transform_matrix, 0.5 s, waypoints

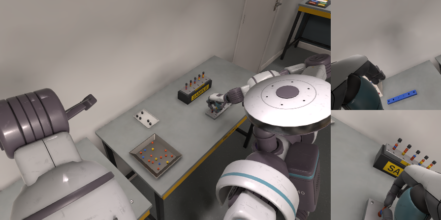R 475 -485 42, 9 -4 -100, 92 -38 10, 0, tips 25 44 133, 28 70 135, 9 55 81. L 502 515 675, 0 0 -100, -100 0 0, 119, tips 21 14 152, 30 -130 154, 6 -130 154. Base. Camera 100 610 1130, 41 -59 -70, -83 -56 -2
right matrix: 0.387 0.918 0.087 0.475 0.922 -0.385 -0.042 -0.485 -0.005 0.096 -0.995 0.042; gripper: 0.000; thumb: 0.025 0.044 0.133; index: 0.028 0.070 0.135; middle: 0.009 0.055 0.081
left matrix: -0.001 -1.000 0.003 0.502 -1.000 0.001 0.000 0.515 0.000 -0.003 -1.000 0.675; gripper: 0.119; thumb: 0.021 0.014 0.152; index: 0.030 -0.130 0.154; middle: 0.006 -0.130 0.154
base: 0.000 0.000 0.000

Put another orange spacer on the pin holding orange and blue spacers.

right matrix: 0.386 0.918 0.088 0.474 0.922 -0.384 -0.042 -0.485 -0.005 0.097 -0.995 0.039; thumb: 0.025 0.043 0.133; index: 0.028 0.071 0.135
